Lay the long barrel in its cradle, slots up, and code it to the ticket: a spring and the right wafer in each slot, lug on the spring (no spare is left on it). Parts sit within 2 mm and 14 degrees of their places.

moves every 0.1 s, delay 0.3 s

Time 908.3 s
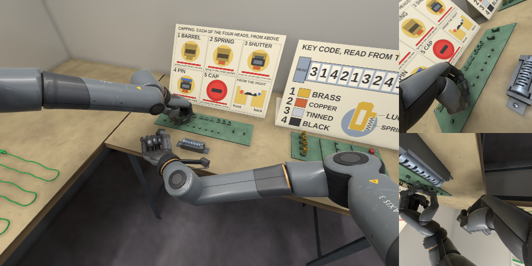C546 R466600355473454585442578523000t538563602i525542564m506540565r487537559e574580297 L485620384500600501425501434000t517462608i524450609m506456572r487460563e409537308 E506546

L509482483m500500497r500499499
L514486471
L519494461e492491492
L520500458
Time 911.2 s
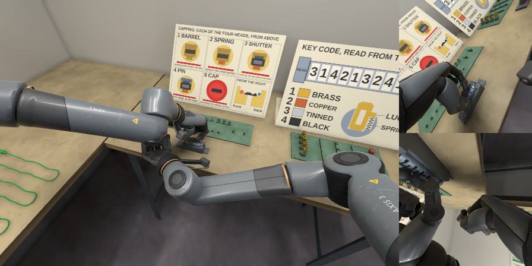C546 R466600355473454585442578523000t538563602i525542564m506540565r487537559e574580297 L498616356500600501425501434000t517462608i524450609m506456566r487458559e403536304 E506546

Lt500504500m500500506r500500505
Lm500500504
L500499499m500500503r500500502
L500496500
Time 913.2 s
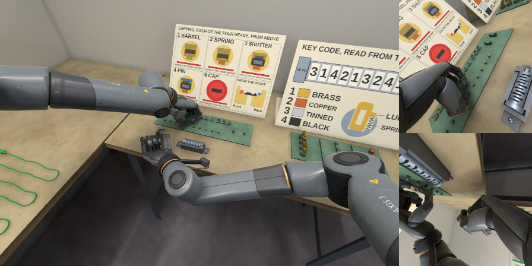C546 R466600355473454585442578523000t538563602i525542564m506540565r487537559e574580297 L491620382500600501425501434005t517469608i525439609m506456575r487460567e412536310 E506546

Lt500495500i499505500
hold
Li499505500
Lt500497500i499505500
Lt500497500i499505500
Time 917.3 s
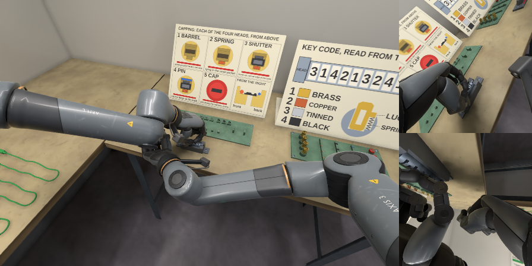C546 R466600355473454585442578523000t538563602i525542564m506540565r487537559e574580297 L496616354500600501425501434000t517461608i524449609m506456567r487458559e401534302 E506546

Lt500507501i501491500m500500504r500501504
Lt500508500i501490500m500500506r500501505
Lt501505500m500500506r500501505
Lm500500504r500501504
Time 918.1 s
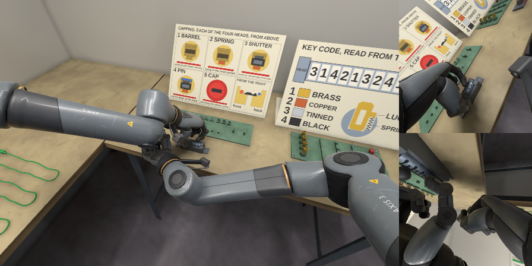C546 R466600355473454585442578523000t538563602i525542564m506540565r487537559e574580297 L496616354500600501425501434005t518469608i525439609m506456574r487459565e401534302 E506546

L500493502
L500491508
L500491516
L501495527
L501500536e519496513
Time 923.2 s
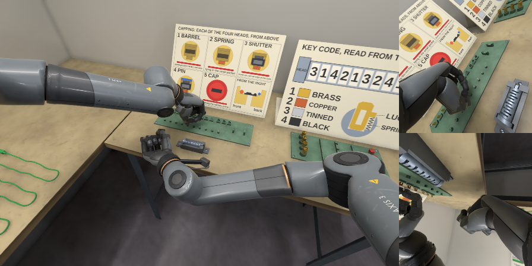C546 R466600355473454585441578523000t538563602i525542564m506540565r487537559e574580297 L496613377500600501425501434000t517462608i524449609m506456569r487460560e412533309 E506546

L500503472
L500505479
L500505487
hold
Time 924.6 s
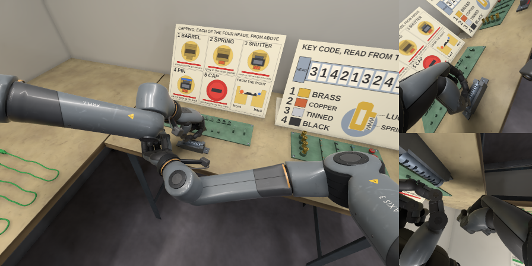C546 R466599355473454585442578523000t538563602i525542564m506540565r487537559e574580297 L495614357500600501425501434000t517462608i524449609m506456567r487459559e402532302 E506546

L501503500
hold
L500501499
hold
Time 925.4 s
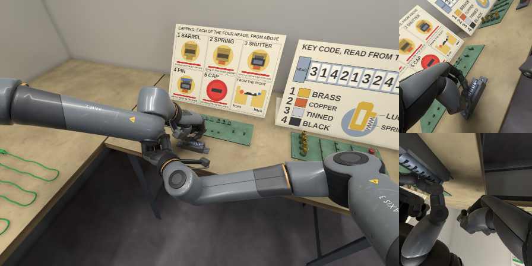C546 R466599355473454585442578523000t538563602i525542564m506540565r487537559e574580297 L495616357500600501425501434000t517462608i524449609m506456567r487459559e402534303 E506546

Lt500503500i500495500m500500502r500500502
Lt500508500i501490499m500500505r500501504
Li501490500m500500506r500501505
Lt500504500m500500505r500501504
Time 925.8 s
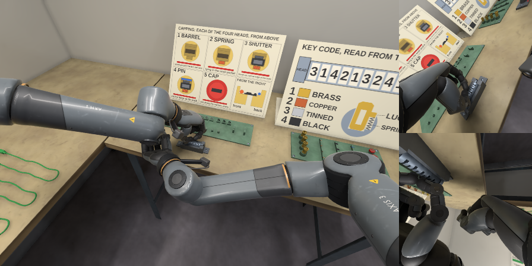C546 R466599355473454585442578523000t538563602i525542564m506540565r487537559e574580297 L495616357500600501425501434000t517462608i524449609m506456566r487459559e402534303 E506546

Li500498500m500500503r500500503
L500499500m500500502r500500502
L500496500
L501492502
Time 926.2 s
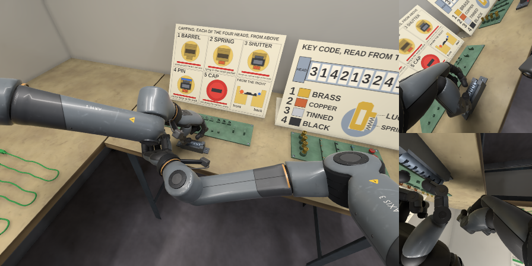C546 R466599355473454585442578523000t538563602i525542564m506540565r487537559e574580297 L495616357500600501425501434005t517469608i525439609m506457573r487460564e402534303 E506546

L503491512e508491504
L506492522e515491509
L510498532e523496515
L512504539
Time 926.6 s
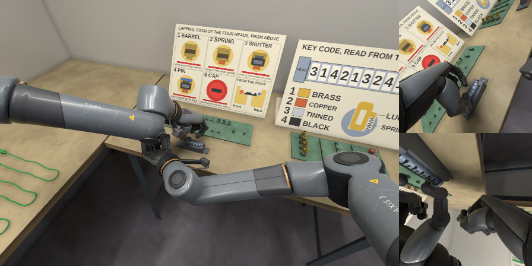C546 R466599355473454585442578523000t538563602i525542564m506540565r487537559e574580297 L496614357500600501425501434005t517469608i525438609m506457575r487460566e402533303 E506546

L510509535
L507513526
L504514514
L501512505
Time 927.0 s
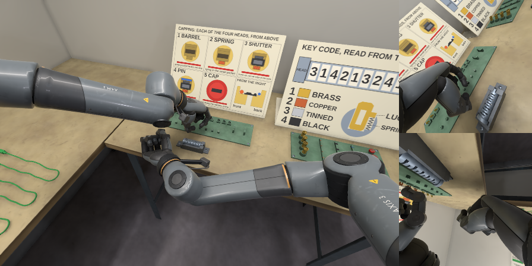C546 R466600355473454585442578523000t538563602i525542564m506540565r487537559e574580297 L499613370500600500425500434005t517469608i525438609m506457575r487460566e411531308 E506546

L500508501
hold
hold
hold
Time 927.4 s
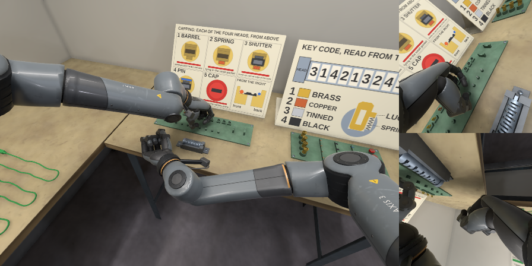C546 R466600355473454585442578523000t538563602i525542564m506540565r487537559e574580297 L502619378500600500425500434005t517469608i525438609m506457575r487460566e417535312 E506546

Lt500495500i499505500
hold
Li499505500
Lt500497500i499505500
Lt500497500i499505500
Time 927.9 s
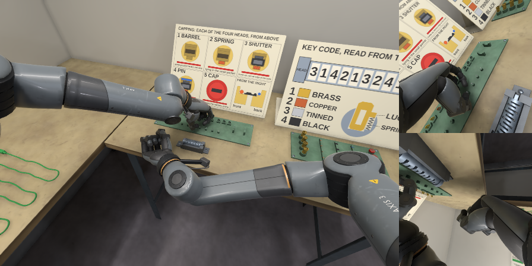C546 R466600355473454585442578523000t538563602i525542564m506540565r487537559e574580297 L502620378500600501425501434004t517468608i525440609m506457575r487460566e417536312 E506546

Lt500497500i499505500
Lt500496500
Lt500496500
L500500500t501499499i500502499
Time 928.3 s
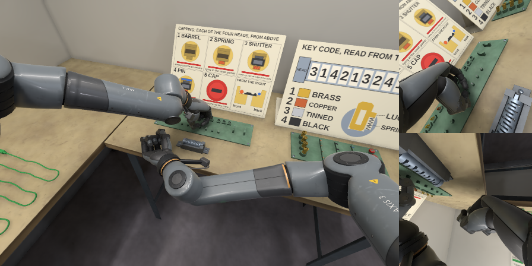C546 R466600355473454585442578523000t538563602i525542564m506540565r487537559e574580297 L502620378500600501425501434000t517463608i524447609m506457575r487460566e417536312 E506546

Lt501497497i500504497m500500497r500500498
Lr500500497
Li500504498m500500497
L500499500m500500497r500500497
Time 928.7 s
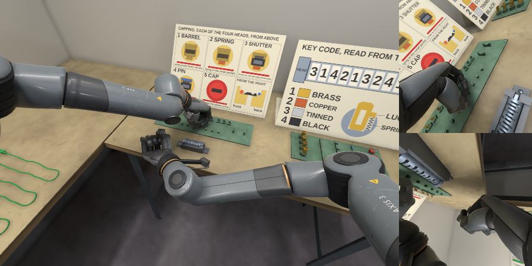C546 R466600355473454585442578523000t538563602i525542564m506540565r487537559e574580297 L502620378500600501425501434000t517461608i524449610m506457575r487460566e417536312 E506546

L500497500m500500497r500500497
L500493500m500500497r500500497
L500490499m500500497r500499498
L498486495
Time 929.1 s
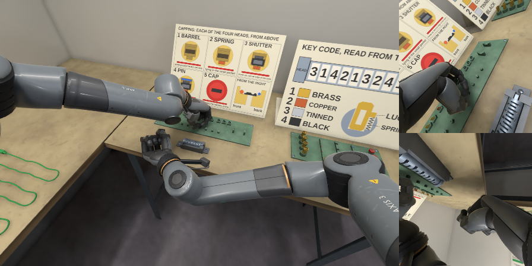C546 R466600355473454585442578523000t538563602i525542564m506540565r487537559e574580297 L502620378500600501425501434000t517462608i524450609m506456571r487460563e417536312 E506546

L496482489
L493483479m500499499r500499499e484486488
L489490467e478489484
L487496462
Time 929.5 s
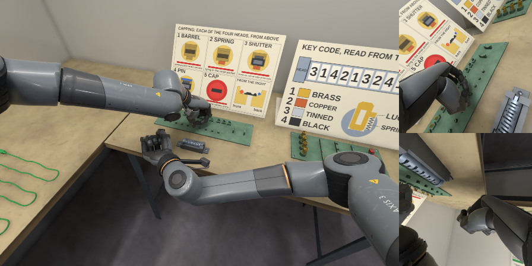C546 R466600355473454585441578523000t538563602i525542564m506540565r487537559e574580297 L501616377500600501425501434000t517462608i524450609m506456567r487459560e416533311 E506546

L488500465
L490502472
L493503480
L496504487
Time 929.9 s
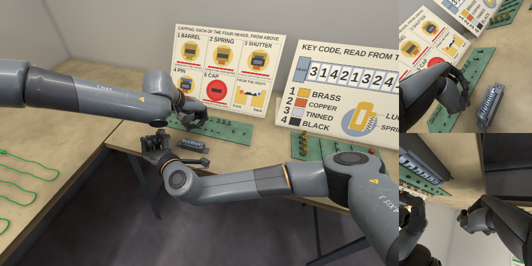C546 R466599355473454584441578523000t538563602i525542564m506540565r487537559e574580297 L497611365500600502425501434000t517462608i524450609m506455566r487458559e406529305 E506546

L499503494
L500502499
L500501500
hold
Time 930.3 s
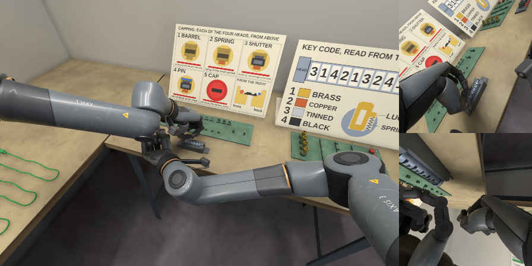C546 R466599355473454584442578523000t538563602i525542564m506540565r487537559e574580297 L493612355500600501425501434000t517462608i524450609m506455566r487458559e400530300 E506546

hold
L500504500
L500507500
L500507500
L500504501
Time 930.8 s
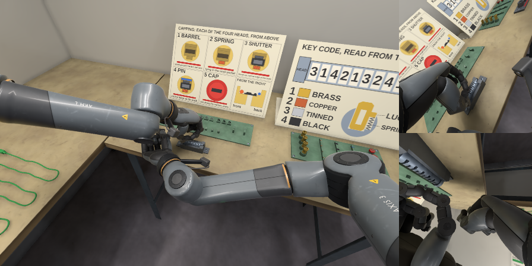C546 R466599355473454585442578523000t538563602i525542564m506540565r487537559e574580297 L493612355500600501425501434000t517462608i524450609m506455566r487458559e400531300 E506546

L501503500
L501503500
L500502500
hold
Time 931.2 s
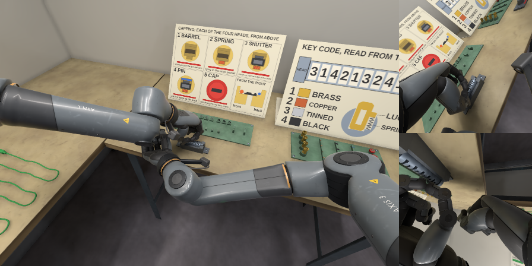C546 R466599355473454585442578523000t538563602i525542564m506540565r487537559e574580297 L493615355500600501425501434000t517462608i524450609m506455566r487458559e400532301 E506546

hold
Lt501498500i500502499
Lt500501500i500501500
Li500499500
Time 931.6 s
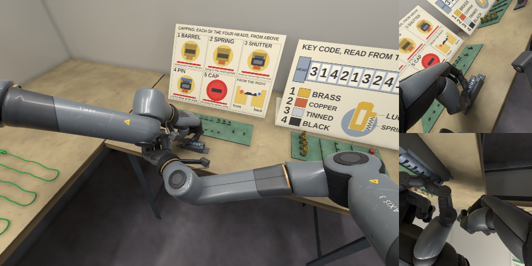C546 R466599355473454585442578523000t538563602i525542564m506540565r487537559e574580297 L493616355500600501425501434000t517462608i524450609m506455566r487458559e400533301 E506546

Lt500505500i501492500m500501503r500501503
Lt500508501i501489500m500500505r500501505
Lt500506500i501491500m500500506r500501505
Lt500503500m500500505r500501504
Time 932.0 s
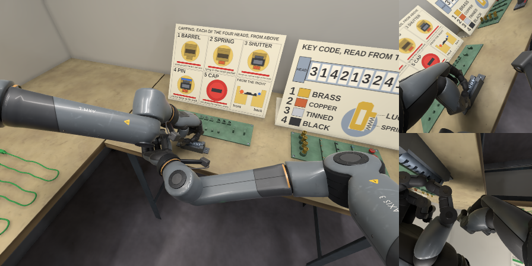C546 R466599355473454585442578523000t538563602i525542564m506540565r487537559e574580297 L493616355500600501425501434000t517463608i524449609m506455566r487458559e400533301 E506546

Lt500500499
Lm500500502r500500502
hold
L500498500
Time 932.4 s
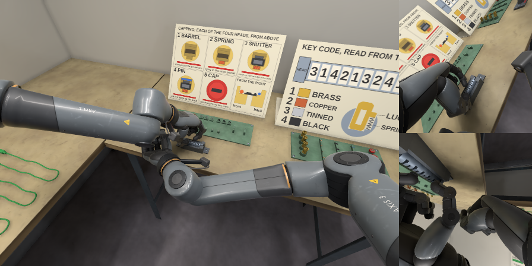C546 R466599355473454585442578523000t538563602i525542564m506540565r487537559e574580297 L493616355500600501425501434006t517469608i525439609m506456573r487460565e400533301 E506546

L500495500
L503493504
L507491510
L512493518e516492511
L517498526
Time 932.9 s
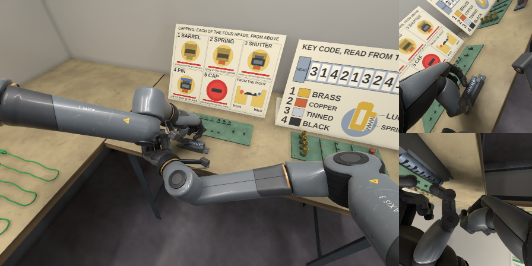C546 R466599355473454585442578523000t538563602i525542564m506540565r487537559e574580297 L493614355500600501425501434006t517469607i525439609m506456574r487460566e400532301 E506546

L521502531
L522504532
L518507528
L513511520
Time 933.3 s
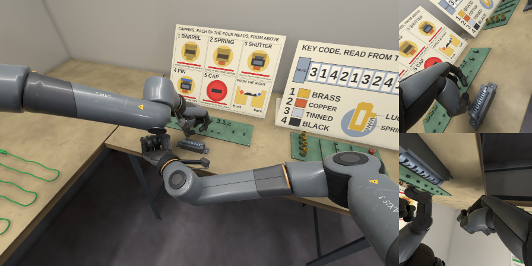C546 R466600355473454584441578523000t538563602i525542564m506540565r487537559e574580297 L500613365500600501425500434006t517469607i525439609m506456574r487460566e407530306 E506546

L508513512
L503512505
L500509502
hold
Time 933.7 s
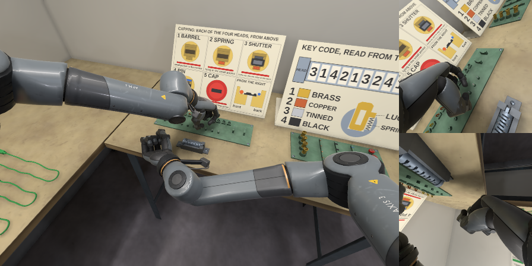C546 R466600355473454585441578523000t538563602i525542564m506540565r487537559e574580297 L507617375500600500425500434006t517469607i525439609m506456574r487460566e418534312 E506546

L500502500
hold
hold
hold
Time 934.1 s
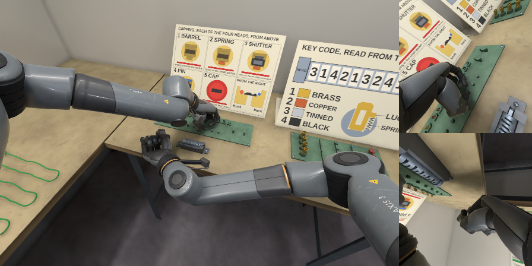C546 R466600355473454585442578523000t538563602i525542564m506540565r487537559e574580297 L507620376500600501425501434006t517469607i525439609m506456574r487460566e420537314 E506546

L500498499
hold
L500499500
L500501500
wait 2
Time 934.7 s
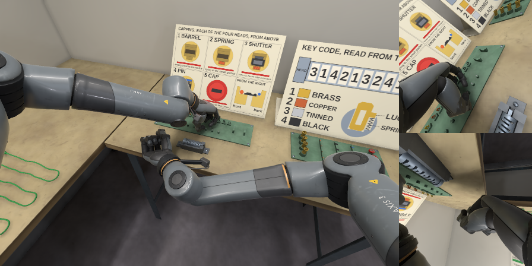C546 R466600355473454585442578523000t538563602i525542564m506540565r487537559e574580297 L507620376500600501425501434006t517469607i525439609m506456574r487460566e420537314 E506546

hold
L500499500
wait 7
L501501500
hold
hold
hold
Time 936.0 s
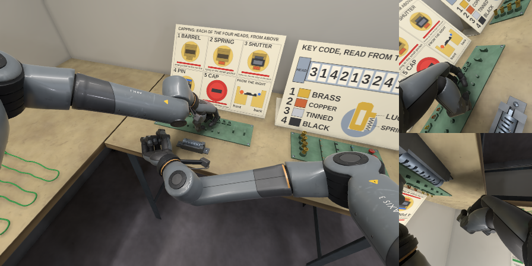C546 R466600355473454585442578523000t538563602i525542564m506540565r487537559e574580297 L507620376500600501425501434006t517469607i525439609m506456574r487460566e420537314 E506546

Lt500495500i499505500
hold
Li499505500
Lt500497500i499505500
Li499505500
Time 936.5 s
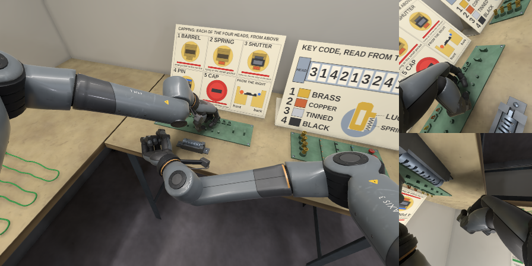C546 R466600355473454585442578523000t538563602i525542564m506540565r487537559e574580297 L508620376500600501425501434002t517467607i525441609m506456574r487460566e420537314 E506546

Lt500497500i499505499
Lt500496500
Lt500496500
Lt500498500i500501500
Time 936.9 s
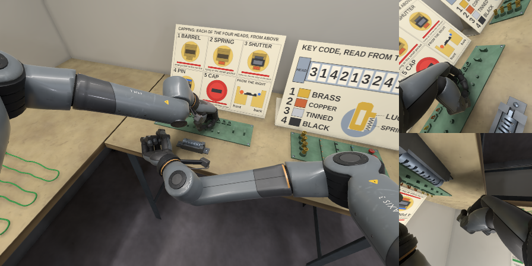C546 R466600355473454585442578523000t538563602i525542564m506540565r487537559e574580297 L508620376500600501425501434000t517463607i524447609m506456574r487460566e420537314 E506546

Lt501499499i500502499m500500499r500500499
L500500500t501498498i500504498m500500497r500500497
Lt501497498
L500499500i500504498m500500497r500500497
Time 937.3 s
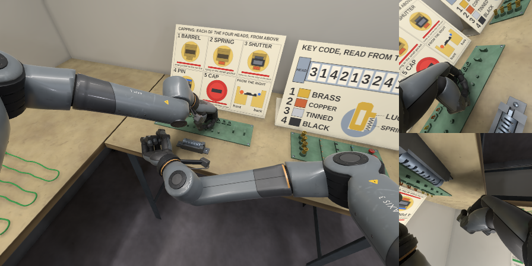C546 R466600355473454585442578523000t538563602i525542564m506540565r487537559e574580297 L508620376500600501425501434000t517461608i524449609m506456574r487460566e420537314 E506546

L500497500m500500497r500500497e502495500
L500493499i500503498m500500497r500500497
L500491499t501497499i500502499m500500497r500499498
L497487497m500500499
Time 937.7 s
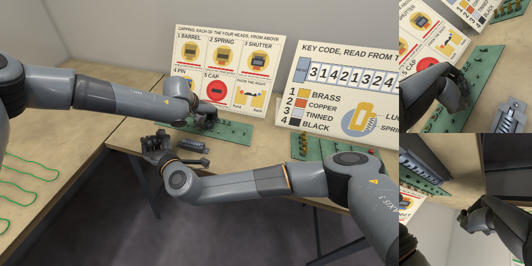C546 R466600355473454585442578523000t538563602i525542564m506540565r487537559e574580297 L507620376500600501425501434000t517462608i524450609m506456571r487460563e420537314 E506546

L493483492
L487484483
L480491474r500500501
L477498471
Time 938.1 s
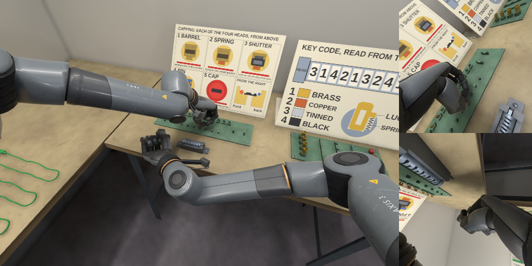C546 R466600355473454585441578523000t538563602i525542564m506540565r487537559e574580297 L507615375500600501425501434000t517462608i524449609m506456568r487459560e419534313 E506546

L478502472
L483504477i500503498e482497486
L488505483
L493504490r500500499
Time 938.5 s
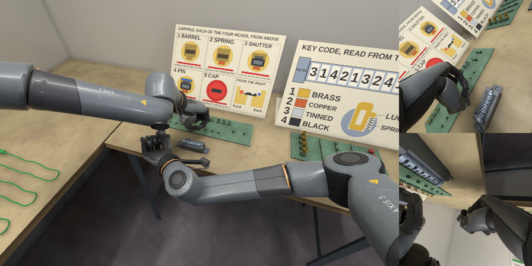C546 R466600355473454584442578523000t538563602i525542564m506540565r487537559e574580297 L498612364500600502425501434000t517462608i524449609m506456568r487459561e408531306 E506546

L497504496
hold
hold
hold
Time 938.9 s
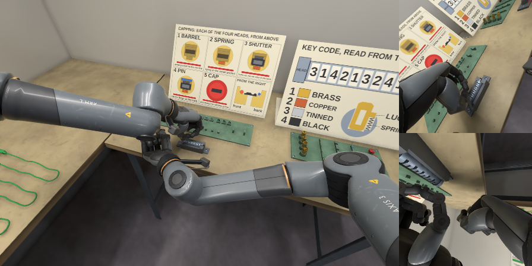C546 R466600355473454584442578523000t538563602i525542564m506540565r487537559e574580297 L493614358500600501425501434000t517462608i524450609m506456568r487459561e402530302 E506546

hold
L499501499
L499503499
L500503499
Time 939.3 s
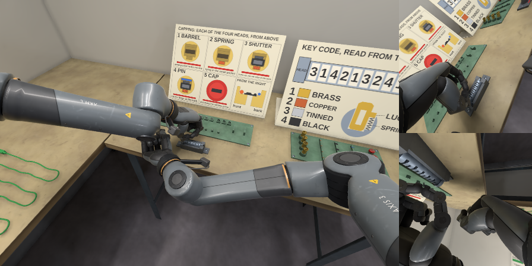C546 R466600355473454585442578523000t538563602i525542564m506540565r487537559e574580297 L493614358500600501425501434000t517462608i524450609m506456568r487459560e402531302 E506546

L500503500
L500503500
L500503500
L500502500
